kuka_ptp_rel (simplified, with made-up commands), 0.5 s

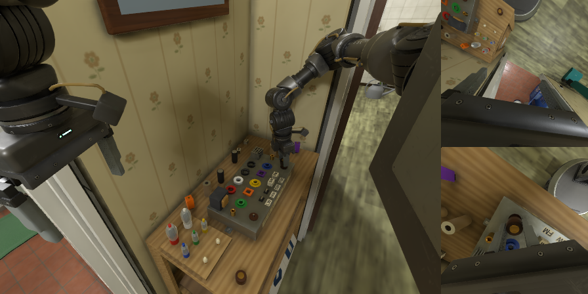R joints 65 79 -105 109 -63 -17 90, 276 -539 87, -14 -8 -99, -48 88 0, 32. L joints 121 3 -111 78 -78 35 163, 559 61 453, 0 0 -100, 0 100 0, 110. Torso joints 874. Base. Camera 308 203 671, 26 -77 -58, -96 -28 -6

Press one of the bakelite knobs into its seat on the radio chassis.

R: PTP_REL {A1 -0.83, A2 -0.72, A3 -0.17, A4 -0.87, A5 1.04, A6 -0.12, A7 0.22}
R: GRIP(0.0)
L: PTP_REL {A1 0.00, A2 -0.05, A3 -0.01, A4 -0.05, A5 -0.01, A6 0.02, A7 -0.02}
